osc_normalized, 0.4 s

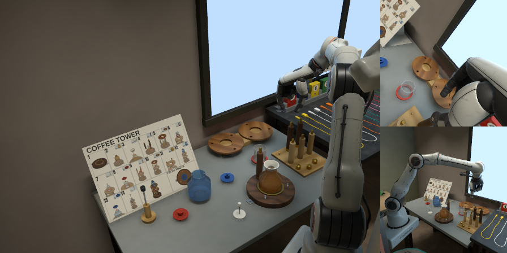R 446 -500 260, -1 2 -100, 99 11 0, 22, tips 21 36 177, 21 97 179, 9 61 105, -14 57 94, -31 55 85. Base. Camera -84 663 935, 59 -62 -52, -75 -66 -7

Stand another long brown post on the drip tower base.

[-0.003, -0.242, -0.302, 0.001, 0.003, -0.146, 0.68, 0.000, 0.000, 0.000, 0.000, 0.000, 0.000, 0.000, 0.000, 0.000, 0.000, 0.000, 0.000, 0.000, 0.000, 0.000, 0.000, 0.000, 0.000]
